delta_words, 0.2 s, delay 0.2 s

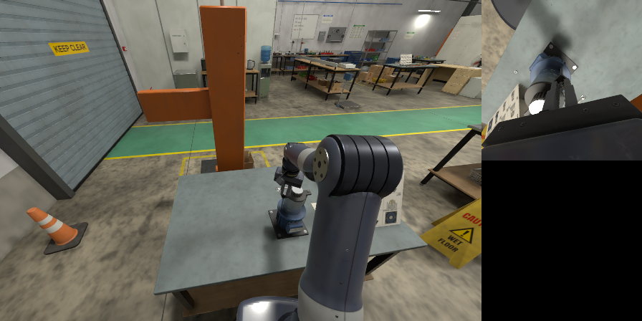R 200 561 486, 0 100 0, -92 0 40, 12. Base. Camera 1580, 0 61 79, 100 0 0

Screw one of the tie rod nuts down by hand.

R left 1 down 1 cw 54 close 12 B500500500
